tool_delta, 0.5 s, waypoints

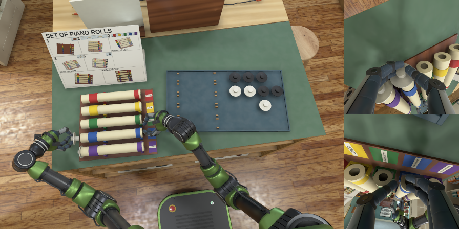R -126 1141 294, -67 74 -6, 30 20 -93, 17, tips 0 -18 145, 12 17 147, -12 16 147. L -480 1142 242, 32 90 30, 29 -39 87, 8, tips 0 15 145, 12 -3 145, -12 -17 147. Base. Camera 1194, 0 95 30, 100 0 0

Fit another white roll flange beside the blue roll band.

R500500500500500500501t500500501i500500500m500500500 L497500507501502500492t500496499i500500500m500507498 B500500500
